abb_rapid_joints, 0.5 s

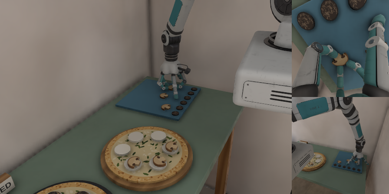R joints 38 67 81 0 32 -53, 524 -360 12, 0 0 -100, 97 26 0, 32, tips 0 -24 133, 107 -35 134, 14 19 133, -14 19 133, -109 -36 132. Torso joints 859. Base. Camera 107 694 574, 41 -78 -47, -89 -44 -5
MoveAbsJ [38.0,67.0,81.4,0.4,31.6,-53.3], vmax, fine, tool0;
g_MoveTo 31.7;
Set_thumb [0.0,-24.3,133.0];
Set_index [107.0,-34.7,134.4];
Set_middle [14.2,19.2,133.2];
Set_ring [-14.1,18.6,133.3];
Set_little [-109.5,-35.7,132.3];
Set_torso [859.1];
Set_base [0.0,0.0,0.0];

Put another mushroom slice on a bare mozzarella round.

MoveAbsJ [37.9,66.5,81.9,0.3,31.3,-53.2], vmax, fine, tool0;
g_MoveTo 28.1;
Set_thumb [0.0,-22.7,132.3];
Set_index [109.6,-35.7,131.4];
Set_middle [12.5,17.6,132.7];
Set_ring [-12.6,17.0,132.7];
Set_little [-110.6,-35.7,131.3];
